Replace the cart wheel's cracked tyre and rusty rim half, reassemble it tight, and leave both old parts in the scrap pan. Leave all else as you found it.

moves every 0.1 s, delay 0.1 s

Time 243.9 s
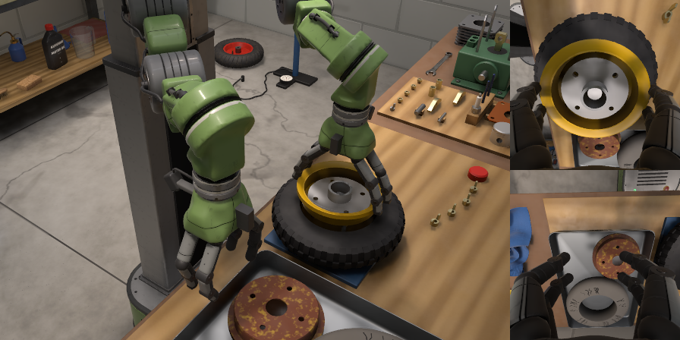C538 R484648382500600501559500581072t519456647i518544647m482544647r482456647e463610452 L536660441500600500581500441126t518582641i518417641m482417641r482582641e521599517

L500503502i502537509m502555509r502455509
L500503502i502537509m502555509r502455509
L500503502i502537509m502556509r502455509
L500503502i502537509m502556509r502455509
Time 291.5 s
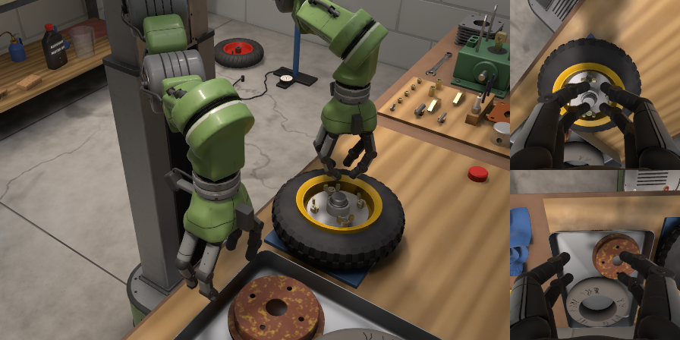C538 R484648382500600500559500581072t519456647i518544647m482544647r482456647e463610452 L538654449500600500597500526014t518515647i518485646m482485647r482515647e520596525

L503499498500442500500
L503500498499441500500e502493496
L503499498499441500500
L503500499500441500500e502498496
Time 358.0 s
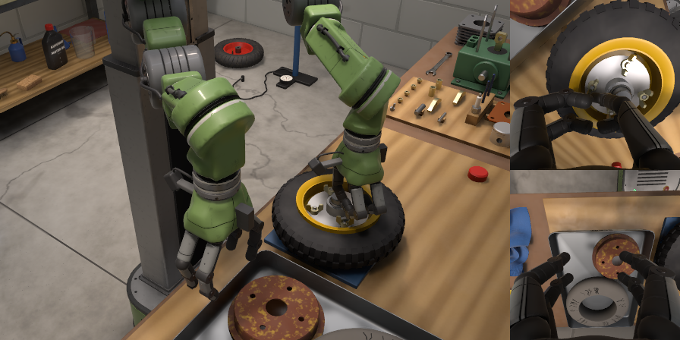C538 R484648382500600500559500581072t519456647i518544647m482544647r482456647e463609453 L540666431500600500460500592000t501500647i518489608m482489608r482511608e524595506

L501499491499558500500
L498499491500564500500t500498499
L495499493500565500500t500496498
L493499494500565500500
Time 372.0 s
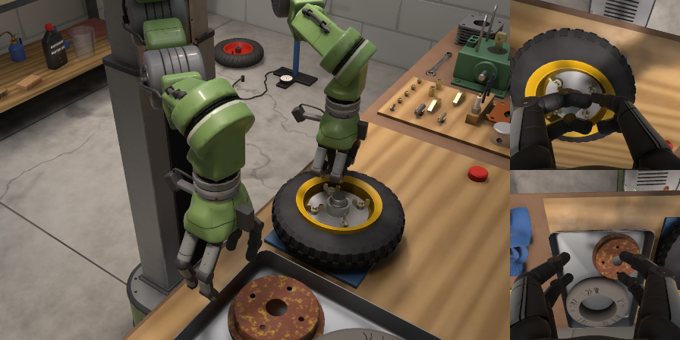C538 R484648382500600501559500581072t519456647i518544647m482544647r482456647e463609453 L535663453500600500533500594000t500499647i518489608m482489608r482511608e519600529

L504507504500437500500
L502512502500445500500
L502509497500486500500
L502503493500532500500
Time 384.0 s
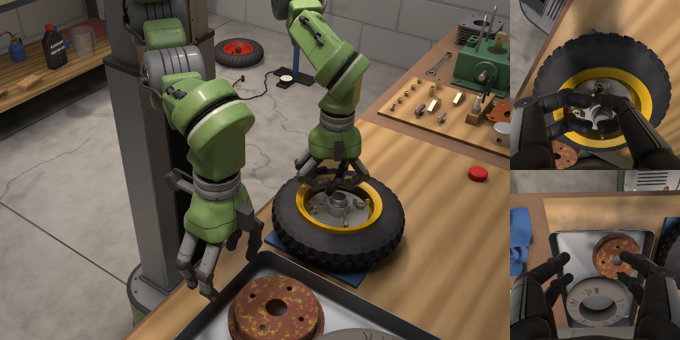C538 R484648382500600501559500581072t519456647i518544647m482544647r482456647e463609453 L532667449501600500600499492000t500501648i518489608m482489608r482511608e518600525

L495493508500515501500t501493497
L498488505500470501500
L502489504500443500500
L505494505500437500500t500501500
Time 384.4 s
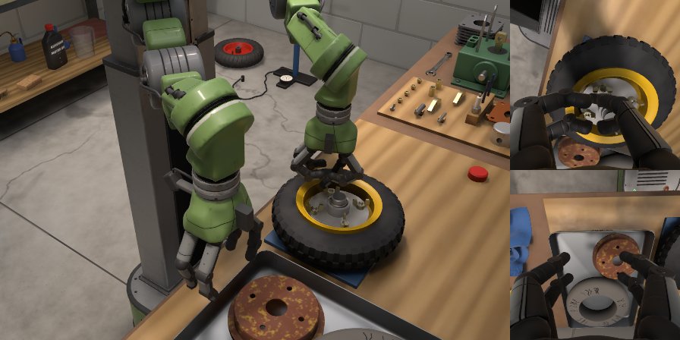C538 R484648382500600501559500581072t519456647i518544647m482544647r482456647e463609453 L531664451500600500599500489000t500495645i518489608m482489608r482511608e517601527

L507498505500437500500t500504502
L508499505500437500500t500505502
L507499504500436500500
L507499505500436500500
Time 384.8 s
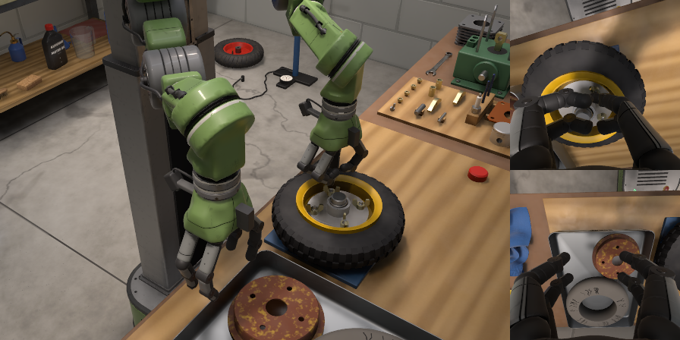C538 R484648382500600501559500581072t519456647i518544647m482544647r482456647e463609453 L534664452500600500571500571000t500499647i518489608m482489608r482511608e518596528

L506500505500436500500
L506502505500437500500
L504507503500437500500
L502511502500445500500
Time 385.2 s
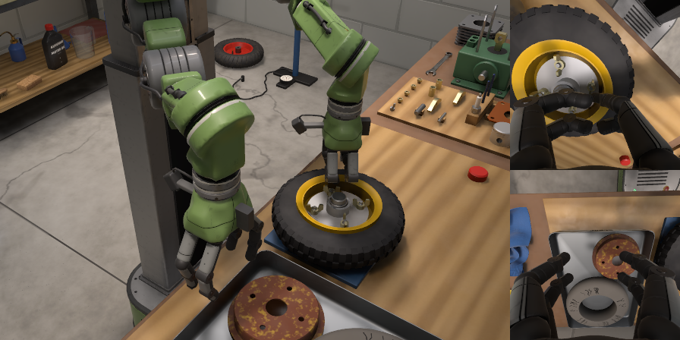C538 R484648382500600500559500581072t519456647i518544647m482544647r482456647e463609453 L536664453500600500489500599000t500500647i518489608m482489608r482511608e519593528

L501509498500486500500
L502503493499532500500
L501499491499558500500
L498499491499564500500t500497499
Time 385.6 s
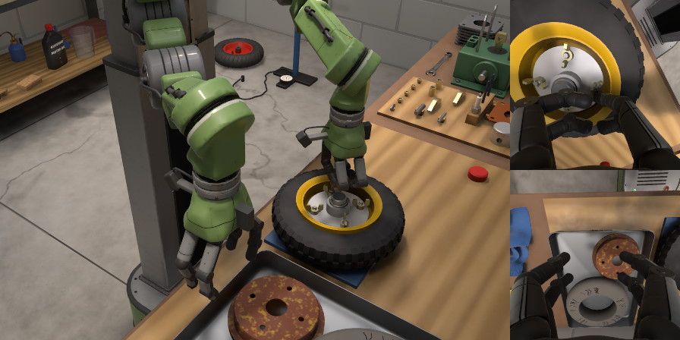C538 R484648382500600500559500581072t519456647i518544647m482544647r482456647e463609453 L537667452500600500487500599000t500503648i518489608m482489608r482511608e520593527

L495499491500564500500t500496498
L493499493500565500500t500495498
L491499496499565500500t501494498
L489499499499564500500t501493498
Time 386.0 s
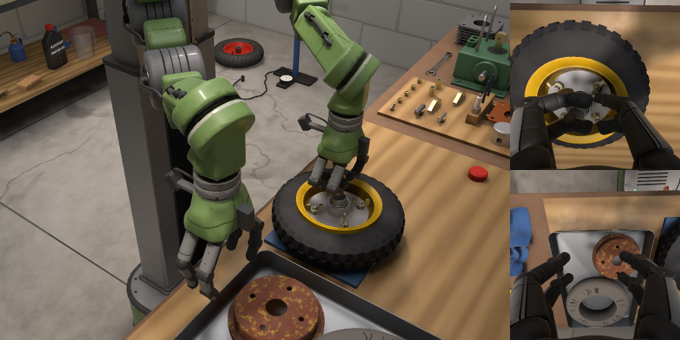C538 R485648382500600500559500581072t519456647i518544647m482544647r482456647e463609453 L536667448500600500569500573000t500503648i518489608m482489608r482511608e520596524

L489499502500564500500t501493497
L489499504500565500500t501493497
L491499507500565500500t501493497
L493498509500557500500
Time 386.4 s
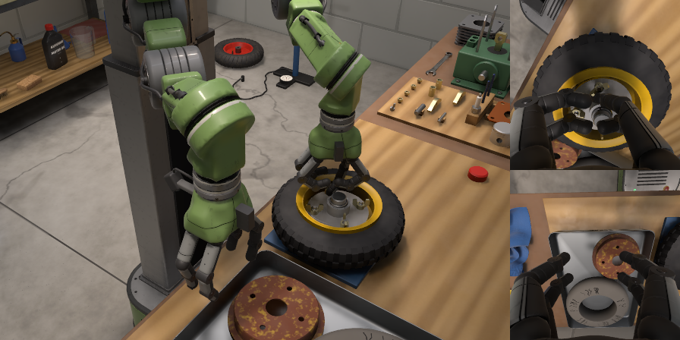C538 R484648382500600501559500581072t519456647i518544647m482544647r482456647e463609453 L532667449500600499600500492000t500501647i518489608m482489608r482511608e518600525

L495494508500515501500
L498489505500469500500
L502489504500443500500
L505494505500437500500t500501501
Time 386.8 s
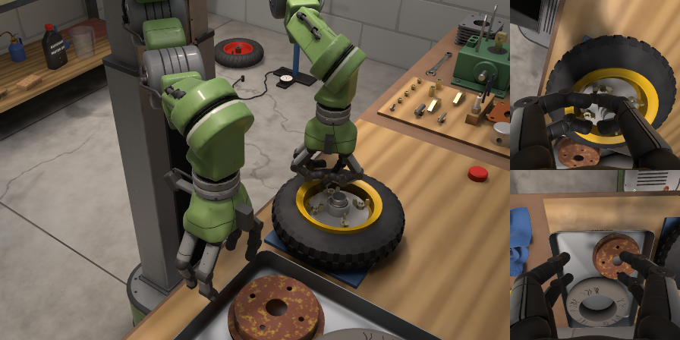C538 R484648382500600501559500581072t519456647i518544647m482544647r482456647e463609453 L531665450500600499599499489000t501496645i518489608m482489608r482511608e517601527

L507498505500436501500t500504502
L507499504500436500500
L507499504500437500500t500503501
L507499505500437500500
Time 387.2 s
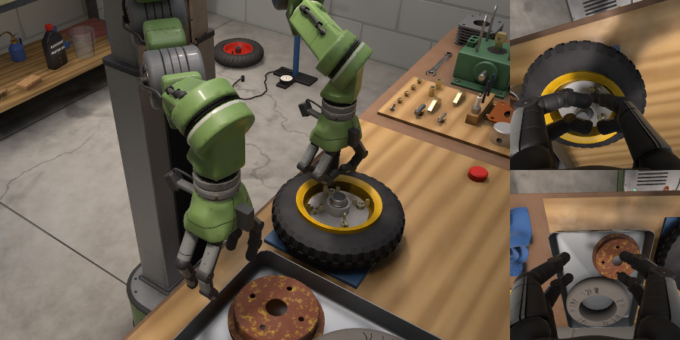C538 R484648382500600501559500581072t519456647i518544647m482544647r482456647e463609453 L534664452500600500571500571000t501499647i518489608m482489608r482511608e518596528

L507500506500436500500
L506502505500436500500
L504507504500437500500
L502510501500445500500
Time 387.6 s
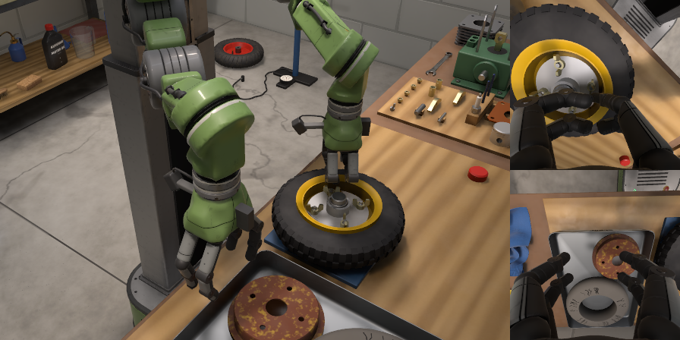C538 R484648382500600500559500581072t519456647i518544647m482544647r482456647e463609453 L536664453500600500489500599000t500500647i518489608m482489608r482511608e519592528

L501508497500486500500
L502503493499532500500
L501500491499558500500
L498499491499564500500
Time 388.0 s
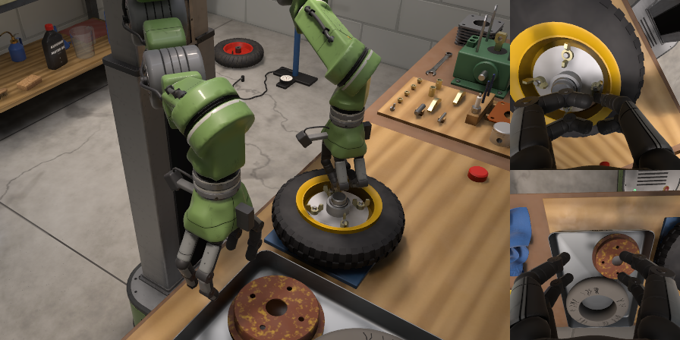C538 R484648382500600500559500581072t519456647i518544647m482544647r482456647e463609453 L537667452500600500486500599000t500503648i518489608m482489608r482511608e520593526

L495499492500565500500t500496499
L493499493500565500500t500495498
L491499495500565500500t500494498
L489499498499565500500
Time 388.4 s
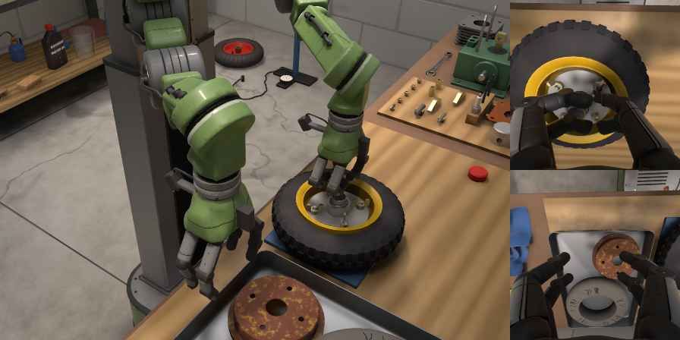C538 R485648382500600500559500581072t519456647i518544647m482544647r482456647e463609453 L536667448500600500569500573000t499503648i518489608m482489608r482511608e520596524

L488499502499565501500t501493497
L489499505500565501500
L491499508500565500500t501493497
L493498509500557500500t501494498
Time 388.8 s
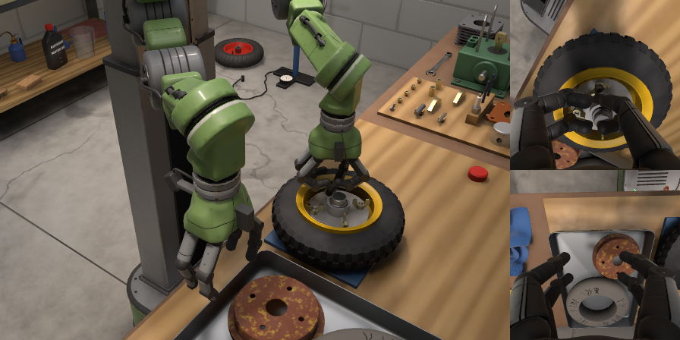C538 R484648382500600501559500581072t519456647i518544647m482544647r482456647e463609453 L532667449500600500600500492000t500500647i518489608m482489608r482511608e518600525

L496494507500515500500
L499489505500469500500t502496498
L502490504500443500500
L505494504500437500500t500502501
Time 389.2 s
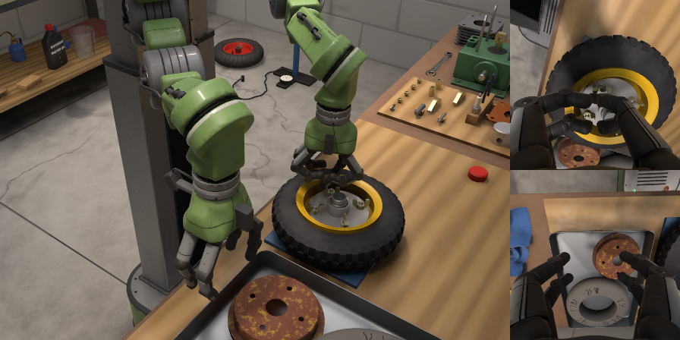C538 R484648382500600501559500581072t519456647i518544647m482544647r482456647e463609453 L531665451500600500599500489000t501495645i518489608m482489608r482511608e517601527

L507497504500436500500t499504502
L507499504500440500500t499504502
L504499504500461500500
L501499503500484500500
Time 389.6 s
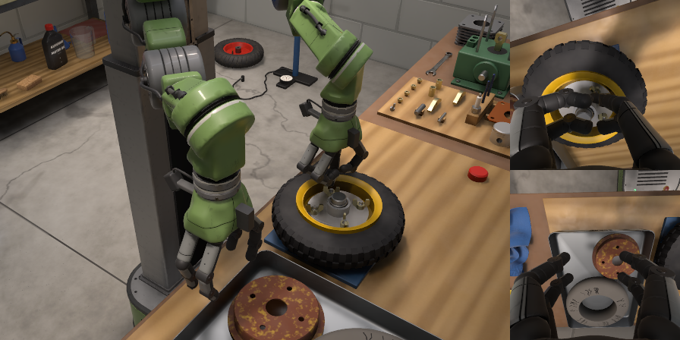C538 R484648382500600501559500581072t519456647i518544647m482544647r482456647e463609453 L534664452500600500574500567000t500499646i518489608m482489608r482511608e518596528

Lt500501500
hold
L500499501500496500500
L503500503500476500500
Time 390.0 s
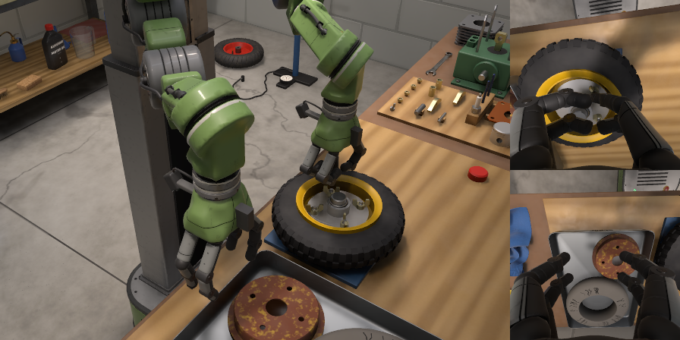C538 R484648382500600500559500581072t519456647i518544647m482544647r482456647e463609453 L534664452500600500570500572000t500500647i518489608m482489608r482511608e518596528

L506500504500453500500
L507501505500440500500
L506502505500437500500
L503506504500436500500
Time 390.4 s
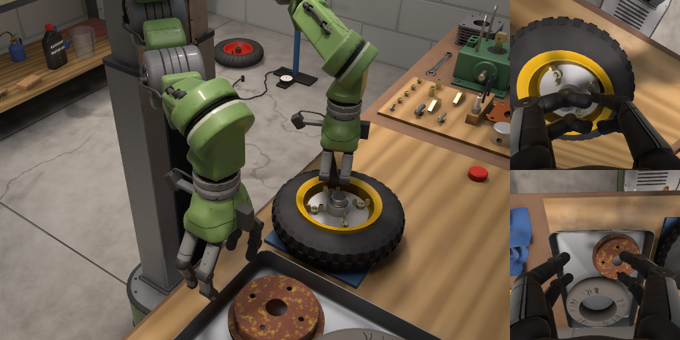C538 R484648382500600500559500581072t519456647i518544647m482544647r482456647e463609453 L536664453500600500512500599000t500500647i518489608m482489608r482511608e519593528

L501509502499443500500
L502507498499482500500
L503503495500525500500
L502499492500549500500
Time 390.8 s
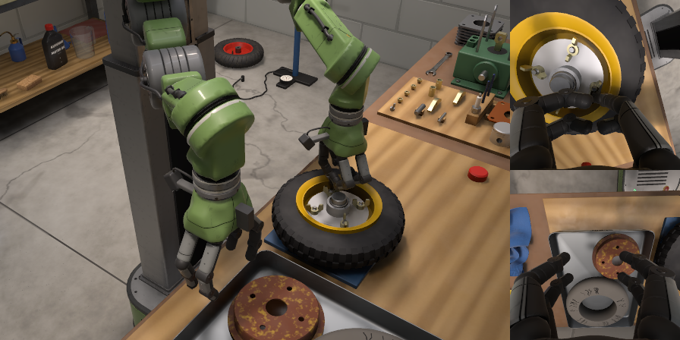C538 R484648382500600500559500581072t519456647i518544647m482544647r482456647e463609453 L537667453500600500463500593000t500502647i518489608m482489608r482511608e520592528

L499500492500555500500t500497499
L496500492499555500500t500496499
L495499493499555500500t500495499
L493499495499555500500t501494498
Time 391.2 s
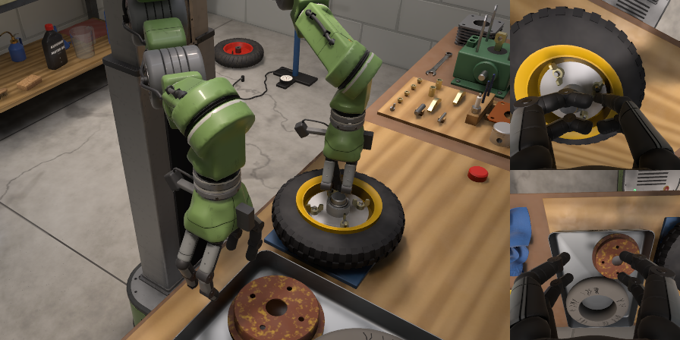C538 R485648382500600500559500581072t519456647i518544647m482544647r482456647e463609453 L537667450500600500536500593000t499504648i518489608m482489608r482511608e520595525

L491499497500555500500t501493498
L490499499500556500500t501492497
L489499500500552500500t502490497
L491500500499534501500t502489496
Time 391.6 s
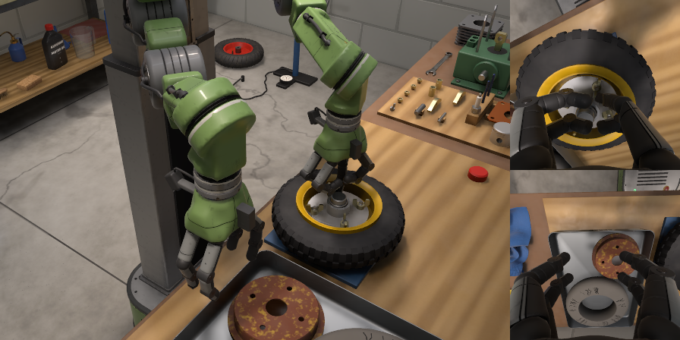C538 R485648382500600500559500581072t519456647i518544647m482544647r482456647e463609453 L535667448501600500591499542002t499507649i518489608m482489608r482511608e519598524

L493500501500515501500t502488496
Lt502484494e499526501
Lt502483493e499526501
Lt502482493
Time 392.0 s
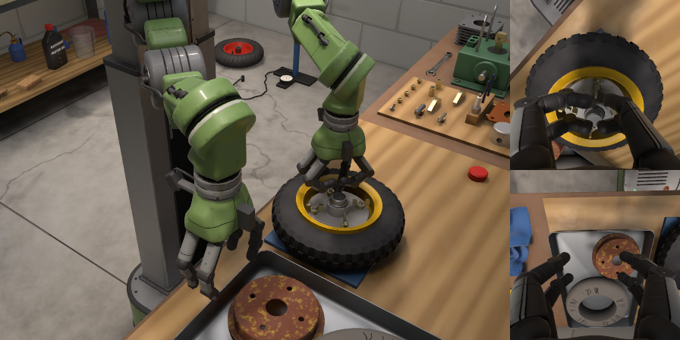C538 R485648382500600500559500581072t519456647i518544647m482544647r482456647e463609453 L534667448501600500597499522004t499508650i518489608m482489608r482511608e519599524

Lt503481492
hold
L495500501499498501500t503480492
L496500501499487501500t503479491
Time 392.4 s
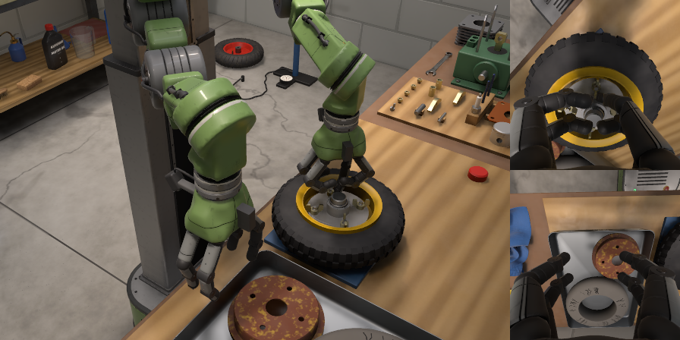C538 R485648382500600500559500581072t519456647i518544647m482544647r482456647e463609453 L535667448501600500597499523002t499507649i518489608m482489608r482511608e519599524

L497500500500475501500t503478490
L498500500500468500500t503478489
L499500501500467500500t503478489
L499499501499467501500t503479489
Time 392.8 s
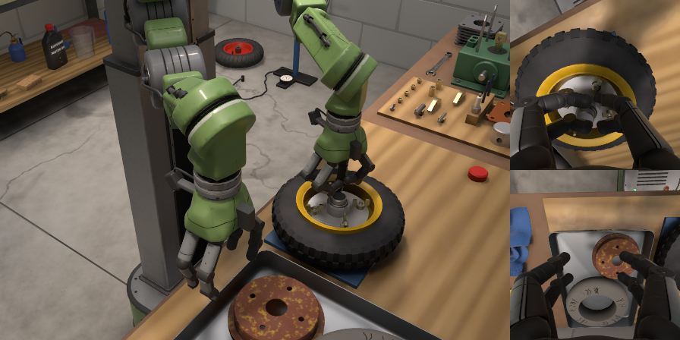C538 R485648382500600500559500581072t519456647i518544647m482544647r482456647e463609453 L536667448501600500584499554000t500502648i518489608m482489608r482511608e519598524

L499496501499469501500t503480489
L497487500499479501500
L495476499
L490467499t502486492
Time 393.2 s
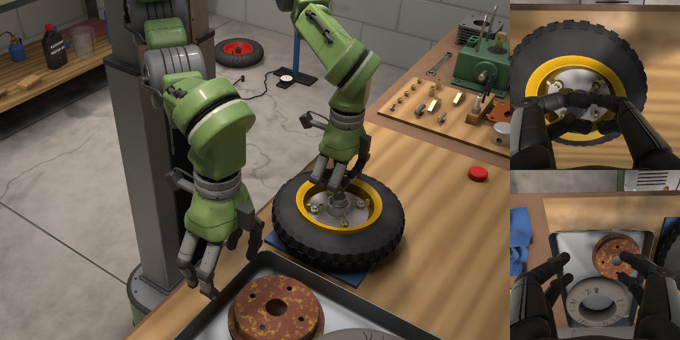C538 R485648382500600500559500581072t519456647i518544647m482544647r482456647e463609453 L536665448500600500560500580000t502488640i518489608m482489608r482511608e520595524

L489468501t498510506
L493478501500500500500t497515509
L498491502t498514508
Lt499509504
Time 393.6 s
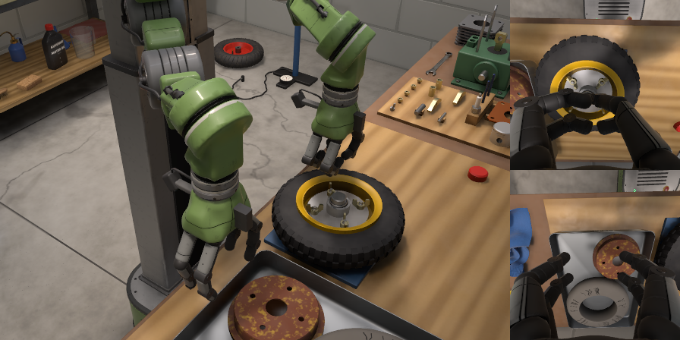C538 R484648382500600501559499581072t519456647i518544647m482544647r482456647e463609453 L533654448500600500560500580000t501494644i518489608m482489608r482511608e518590525

hold
hold
hold
Lt501504502i500499504m500499504r500501504
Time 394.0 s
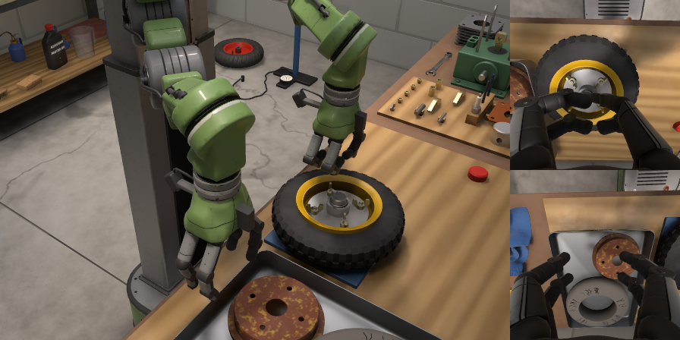C538 R484648382500600501559500581072t519456647i518544647m482544647r482456647e463609453 L533654448500600500560500580000t500500647i518489608m482489608r482511608e518590525

Lt505522506i500491521m500490521r500509521
Lt509545507i500467537m500466537r500533537
Lt513559501i500450534m500450534r500550534
Lt513553494i500447518m500447518r500553518
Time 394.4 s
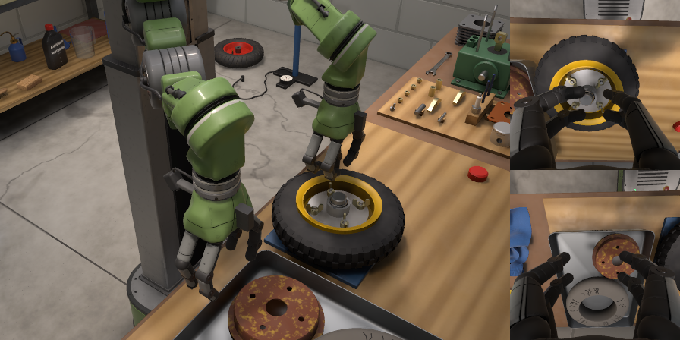C538 R484648382500600500559500581072t519456647i518544647m482544647r482456647e463609453 L533654448500600500560500580043t506531654i518471638m482471637r482529638e518590525

hold
Lt505515495i500484498
Lm500495499r500505499
hold
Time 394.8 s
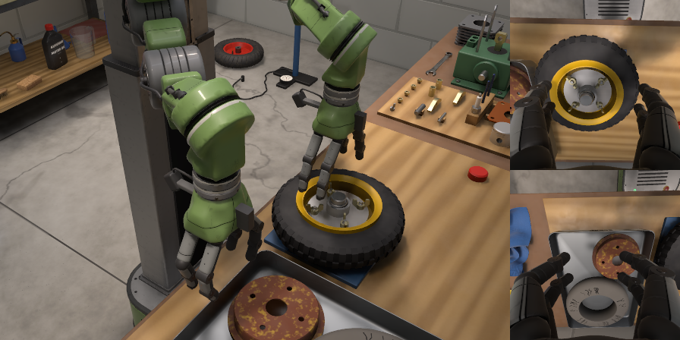C538 R484648382500600500559500581072t519456647i518544647m482544647r482456647e463609453 L533654448500600500560500580126t518573647i518427647m482427647r482573647e518590525

L505500504t501494500i500505500m500505500r500495500
L515500508t501488500i500511500m500512500r500489500
L528500513t500488500i500512500r500489500
L539500518t500491499i500511499m500510499r500490499
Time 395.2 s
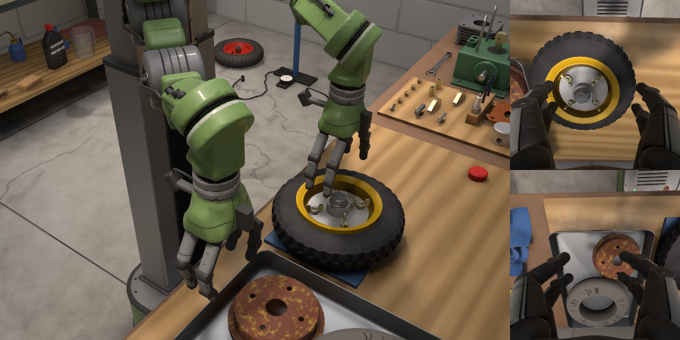C538 R484648382500600501559499581072t519456647i518544647m482544647r482456647e463609453 L537655450500600500560500580115t519565647i518434647m482434647r482566647e519590525

L548500522t500494499i500511499m500511499r500490499
L555500525t500495500i500511500m500511500r500490500
L558500527t500495500i500512500m500512500r500488500
L559502527t500494500i500513500m500513500r500488500
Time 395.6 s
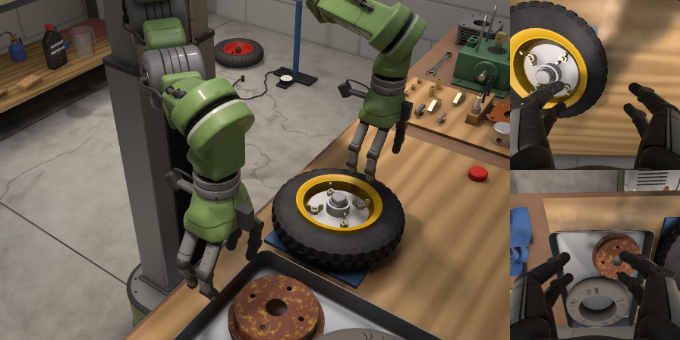C538 R484648382500600500559500581072t519456647i518544647m482544647r482456647e463609453 L557655458499600499560501580093t518557647i518448646m482447646r482554647e526591529

L557503526500506499500t500492500i500512500m500512500r500489500
L554505524500517499500t500492500i500512500m500512500r500488500
L550508523500530499500t500491500i500511500m500511500r500488500
L547511521500540499500t500491500i500505500m500505500r500490500
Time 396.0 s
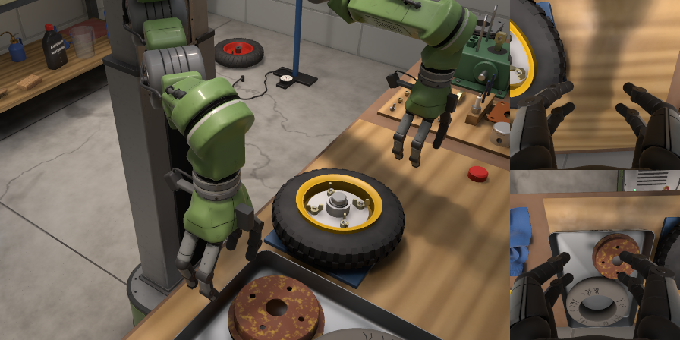C538 R484648382500600500559500581072t519456647i518544647m482544647r482456647e463609453 L580657468499600500571501570070t518548647i518462647m482461647r482540647e535593531

L545513521500545499500t500491500i500504500m500505500r500495500
L544513520500547499500t500490500r500497500
L544513520499547499500t500498500i500505499m500505499r500496499
L544513520499547499500t500495499i500511498m500511498r500489498
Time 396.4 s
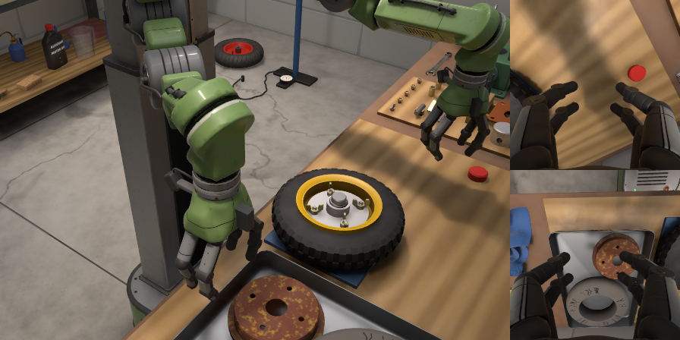C538 R484648382500600500559500581072t519456647i518544647m482544647r482456647e463609453 L599662476499600500599501515053t518536647i518467647m482467647r482533647e544597531

L542513520500544499500t500496500i500501500m500501500r500499500
L537511517500540499500t500495500i500503500m500504500r500496500
L530509514499532499500i500495501m500495501r500505501
L523506510499524499500
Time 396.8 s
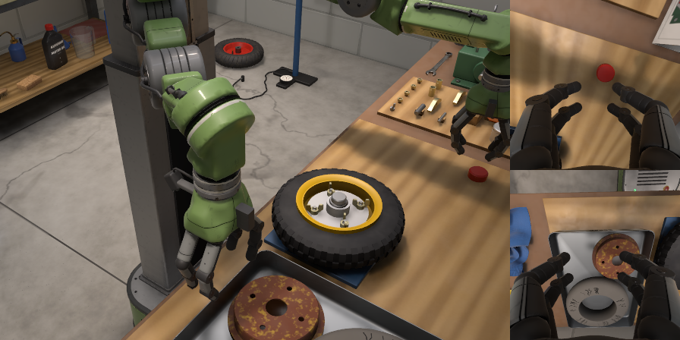C538 R485648382500600500559500581072t519456647i518544647m482544647r482456647e463609453 L616667483499600500590501457044t518532646i518472646m482472646r482528646e555600531

L514504507500516499500
Lt500501500
Le499513501
hold
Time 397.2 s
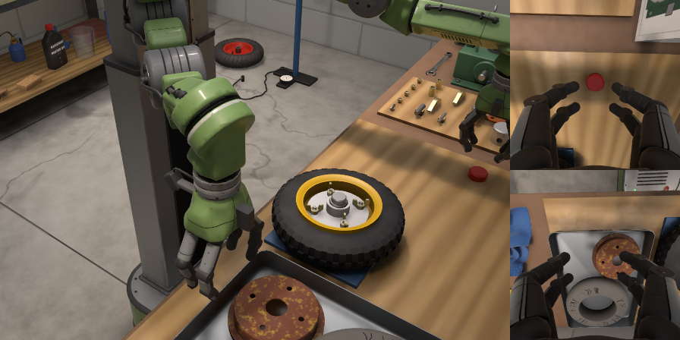C538 R484648382500600500559500581072t519456647i518544647m482544647r482456647e463609453 L621669485500600500581500441047t518532646i518469646m482469646r482531647e559600531

hold
hold
L499510501e502498499
L500521502
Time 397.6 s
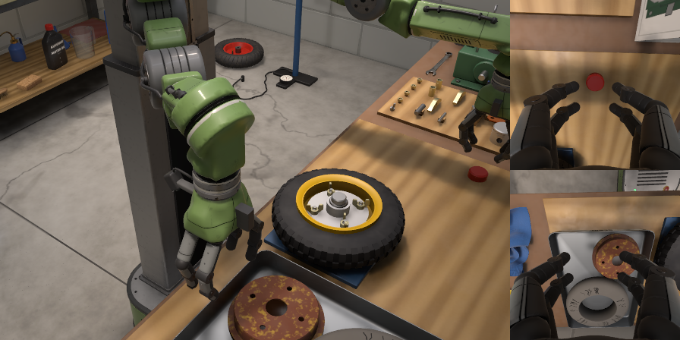C538 R484648382500600500559500581072t519456647i518544647m482544647r482456647e463609453 L621669485500600500581500441047t518532646i518469646m482468646r482531647e559602531

L500529502
L500530501
L499526501
L499519501
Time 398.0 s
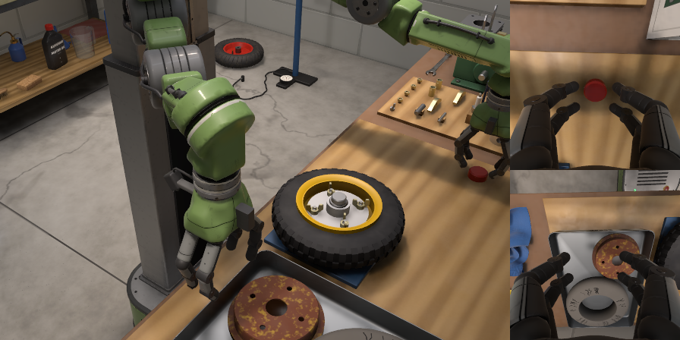C538 R485648382500600500559500581072t519456647i518544647m482544647r482456647e463609453 L621681485499600500581501441047t518532646i518469646m482468646r482531647e560603530

L499510501
hold
hold
hold
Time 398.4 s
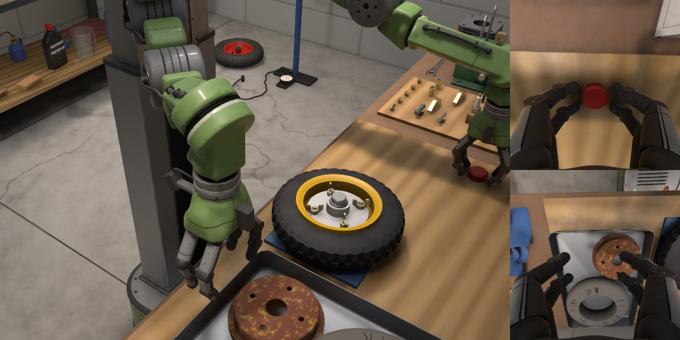C538 R484648382500600500559500581072t519456647i518544647m482544647r482456647e463609453 L621685485500600500581500441047t518532646i518469646m482468646r482531647e561605530

Lt500495500i500504500m500505500r500495500
hold
Li500504500r500495500
Lt500496500i500504500m500505500r500495500
Lt500496500i500504500m500504500r500495500
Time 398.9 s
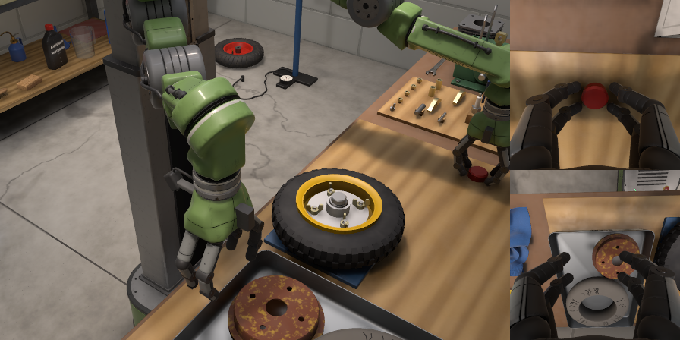C538 R484648382500600500559500581072t519456647i518544647m482544647r482456647e463609453 L621685485500600500581500441040t518528646i518472646m482473646r482527647e561605530

Lt500496500i500504500m500504500r500495500
Lt500496500i500504500m500504500r500495500
Lt500496500i500504500m500504500r500495500
Lt500496500i500504500m500504500r500495500
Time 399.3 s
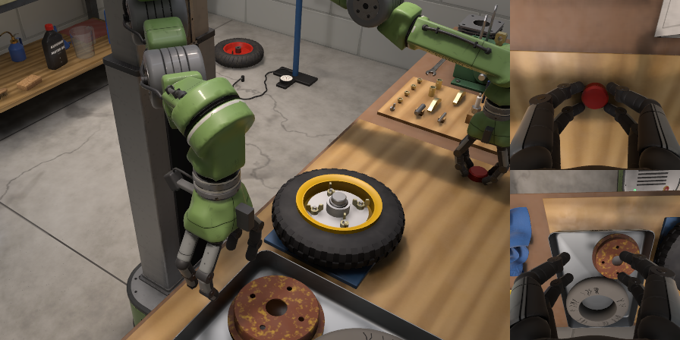C538 R484648382500600500559500581072t519456647i518544647m482544647r482456647e463608453 L621685485500600500581500441031t518523646i518476646m482477646r482522647e561605530

Lt500496500i500504500m500504500r500495500
Lt500498500i500499500m500504500r500499500
Lt500496499i500506498m500506498r500494498
Lt500488495i500519493m500518493r500481492
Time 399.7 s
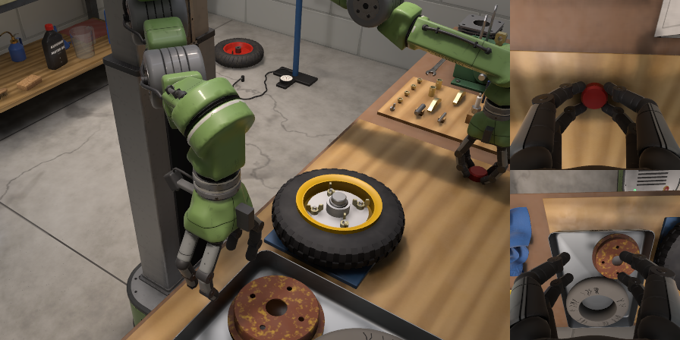C538 R484648382500600500559500581072t519456647i518544647m482544647r482456647e463608453 L621685485500600500581500441026t518520647i518478647m482480647r482518647e561605530

Lt500480491i500530486m500528486r500470485
Lt500478490i500531485m500530485r500469484
Lt500480491
L499495502
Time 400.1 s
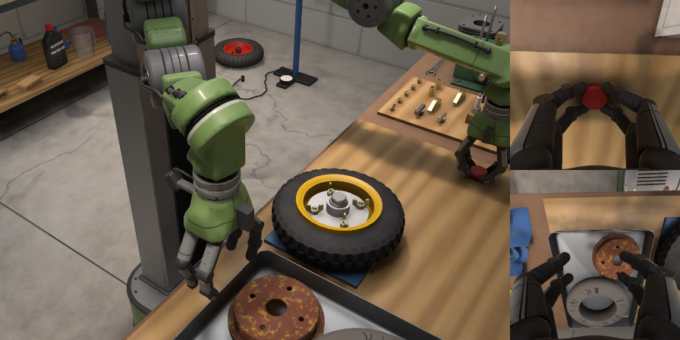C538 R484648382500600500559500581072t519456647i518544647m482544647r482456647e463609453 L621685485500600500581500441020t519517645i518481645m482483645r482516646e561605530

L499489502t499481491
L500479502m500527487
L500469501
L498458500
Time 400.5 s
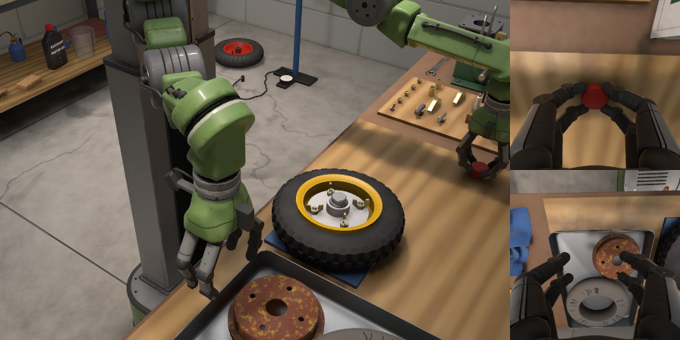C538 R484648382500600500559500581072t519456647i518544647m482544647r482456647e463608453 L621681485500600500581500441020t520517645i518481645m482484645r482515646e560604531

L495448499
L483450493
L465462483
L450478475
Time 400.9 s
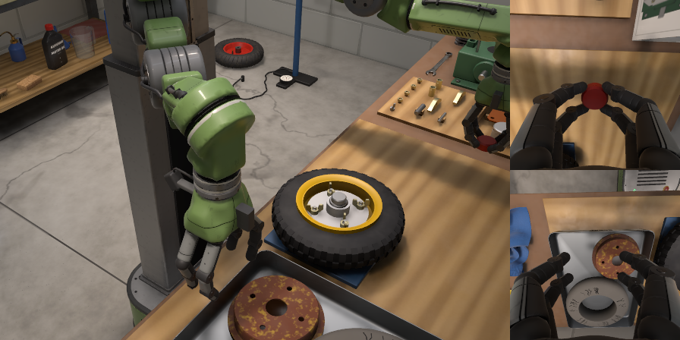C538 R485648382500600500559500581072t519456647i518544647m482544647r482456647e463608453 L619662484501600500581499441020t520517645i518481645m482484645r482515646e557599532

L444488471
L441494470
L441496469
L441496469
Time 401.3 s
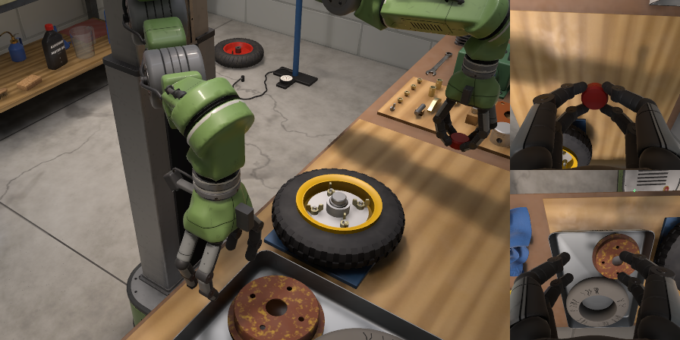C538 R484648382500600501559500581072t519456647i518544647m482544647r482456647e463608453 L597656473501600500581499441020t520517645i518481645m482484645r482515646e545599530

L441496470
L441496470
L442495470
L442495470
